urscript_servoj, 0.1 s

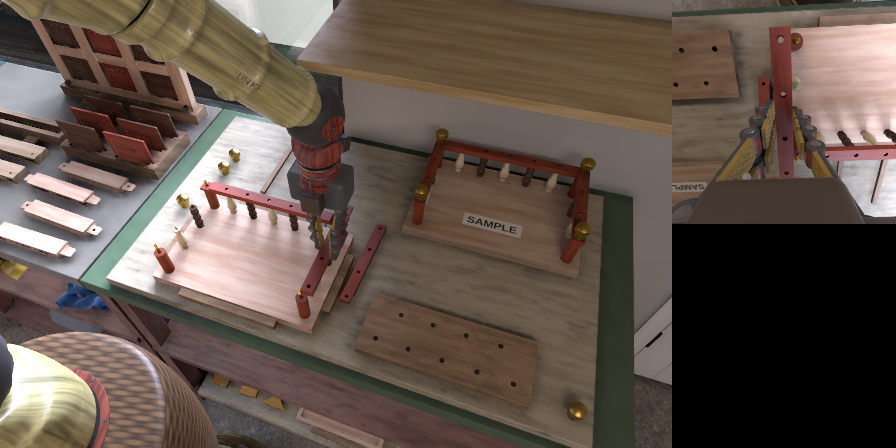R joints 43 7 36 99 0 38 152, 398 -339 962, 0 -1 -100, 26 97 0, 21. Torso joints 252. Camera -93 -439 1623, 62 11 -77, 11 -99 -5
servoj([0.7451, 0.1142, 0.6326, 1.7305, -0.0038, 0.6569, 2.6600])
rq_move(215)
set_torso([0.252])

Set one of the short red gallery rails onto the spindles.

servoj([0.7421, 0.1116, 0.6338, 1.7341, -0.0031, 0.6549, 2.6611])
rq_move(235)
